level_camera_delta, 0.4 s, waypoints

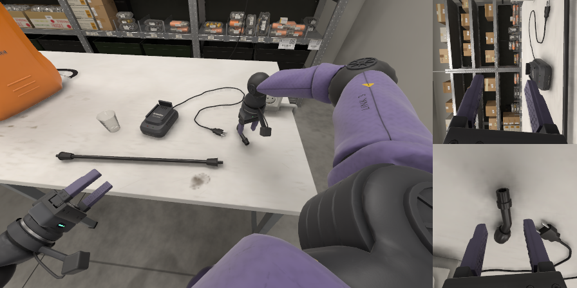R 109 408 426, -4 100 9, -93 0 -38, 42. L -235 303 161, 56 0 83, -13 99 8, 48. Camera 475, 0 75 66, 100 0 0

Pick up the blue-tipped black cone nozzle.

R493546518499500500500 L500500500
